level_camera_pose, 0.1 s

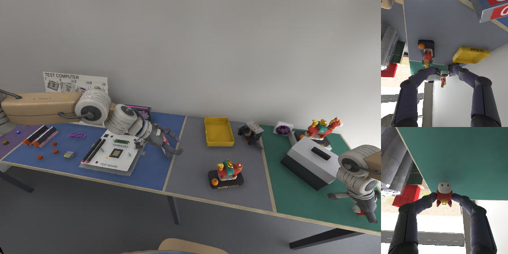R 650 608 172, 62 77 -15, 23 0 97, 26, tips 0 -22 145, 0 21 146. L -47 458 358, 64 74 19, -27 -1 96, 34, tips 0 26 146, 0 -25 146. Base. Camera 659, 0 71 70, 100 0 0
R662652293562577485523500597026t500500500i500500500 L488615340564574519473499596034t500500500i500500500 B500500500

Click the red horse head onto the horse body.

R661649293564577495508500600011t500524490i500466483 L488615339564574520472498596034t500501500
